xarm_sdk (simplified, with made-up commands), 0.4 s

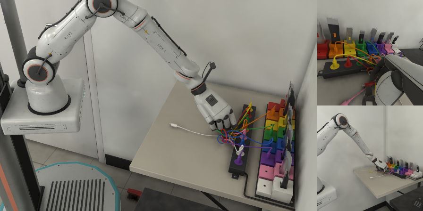R 778 -81 11, 33 18 -93, 49 -87 0, 13, tips 24 43 155, 25 92 156, 9 62 106, -14 58 94, -30 56 84. Base. Camera 391 -1119 919, 8 79 -61, 100 -9 2
arm.set_servo_cartesian([778.3, -81.0, 11.3, 179.8, -22.0, 29.5])
arm.set_gripper_position(81)
arm.move_thumb(24.4, 42.8, 154.9)
arm.move_index(25.0, 92.1, 156.2)
arm.move_middle(8.8, 62.2, 105.6)
arm.move_ring(-14.3, 57.6, 93.7)
arm.move_little(-30.2, 55.8, 84.4)
base.move(0.0, 0.0, 0.0)

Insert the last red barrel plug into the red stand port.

arm.set_servo_cartesian([778.3, -81.0, 0.5, 179.7, -22.0, 29.4])
arm.set_gripper_position(75)
arm.move_thumb(24.4, 43.0, 155.0)
arm.move_index(24.0, 90.1, 156.7)
arm.move_middle(8.7, 62.3, 105.8)
arm.move_ring(-14.0, 57.7, 93.9)
arm.move_little(-29.8, 55.8, 84.4)
